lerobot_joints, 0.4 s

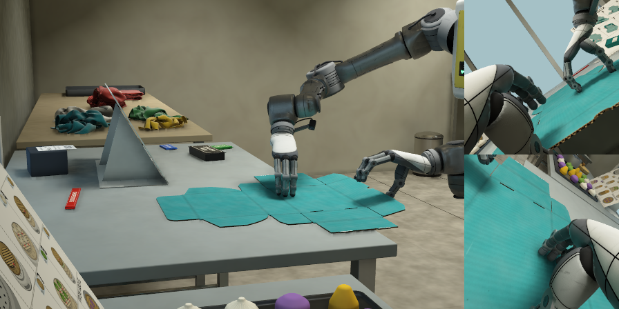R joints 51 43 -65 97 73 -45 -15, 634 -77 797, 2 3 -100, 31 95 4, 81, tips 11 2 134, 25 100 135, 6 100 135, -11 100 131. L joints 17 37 -79 117 -59 -74 95, 466 69 821, 68 -9 -73, -72 9 -68, 70, tips 11 -6 134, 25 -93 135, 6 -93 135, -11 -93 131. Torso joints 722. Base. Camera 1225 1448 1182, -27 -95 -18, -96 27 0
{"right_j1.pos": 51.3, "right_j2.pos": 42.8, "right_j3.pos": -65.2, "right_j4.pos": 97.1, "right_j5.pos": 73.2, "right_j6.pos": -45.2, "right_j7.pos": -14.6, "right_grip.pos": 79, "right_thumb_x.pos": 10.7, "right_thumb_y.pos": 2.1, "right_thumb_z.pos": 133.9, "right_index_x.pos": 25.1, "right_index_y.pos": 99.5, "right_index_z.pos": 135.3, "right_middle_x.pos": 5.9, "right_middle_y.pos": 100.1, "right_middle_z.pos": 135.1, "right_ring_x.pos": -11.2, "right_ring_y.pos": 100.4, "right_ring_z.pos": 131.2, "left_j1.pos": 16.9, "left_j2.pos": 37.0, "left_j3.pos": -79.4, "left_j4.pos": 116.5, "left_j5.pos": -59.1, "left_j6.pos": -74.5, "left_j7.pos": 95.5, "left_grip.pos": 68, "left_thumb_x.pos": 11.4, "left_thumb_y.pos": -6.4, "left_thumb_z.pos": 133.6, "left_index_x.pos": 24.8, "left_index_y.pos": -92.6, "left_index_z.pos": 135.5, "left_middle_x.pos": 6.5, "left_middle_y.pos": -92.7, "left_middle_z.pos": 135.2, "left_ring_x.pos": -11.2, "left_ring_y.pos": -92.8, "left_ring_z.pos": 131.2, "t1.pos": 722.2, "forward.pos": 0.0, "left.pos": 0.0, "turn_left.pos": 0.0}

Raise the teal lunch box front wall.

{"right_j1.pos": 51.2, "right_j2.pos": 42.2, "right_j3.pos": -66.1, "right_j4.pos": 95.4, "right_j5.pos": 74.2, "right_j6.pos": -44.7, "right_j7.pos": -16.0, "right_grip.pos": 78, "right_thumb_x.pos": 10.8, "right_thumb_y.pos": 4.6, "right_thumb_z.pos": 133.6, "right_index_x.pos": 25.4, "right_index_y.pos": 99.3, "right_index_z.pos": 135.4, "right_middle_x.pos": 5.8, "right_middle_y.pos": 104.5, "right_middle_z.pos": 137.2, "right_ring_x.pos": -11.3, "right_ring_y.pos": 100.3, "right_ring_z.pos": 131.3, "left_j1.pos": 25.0, "left_j2.pos": 36.3, "left_j3.pos": -72.7, "left_j4.pos": 125.4, "left_j5.pos": -33.8, "left_j6.pos": -79.4, "left_j7.pos": 81.2, "left_grip.pos": 57, "left_thumb_x.pos": 12.1, "left_thumb_y.pos": -11.4, "left_thumb_z.pos": 134.4, "left_index_x.pos": 24.7, "left_index_y.pos": -92.0, "left_index_z.pos": 135.5, "left_middle_x.pos": 6.5, "left_middle_y.pos": -92.4, "left_middle_z.pos": 135.3, "left_ring_x.pos": -11.2, "left_ring_y.pos": -92.6, "left_ring_z.pos": 131.2, "t1.pos": 721.0, "forward.pos": 0.0, "left.pos": 0.0, "turn_left.pos": 0.0}
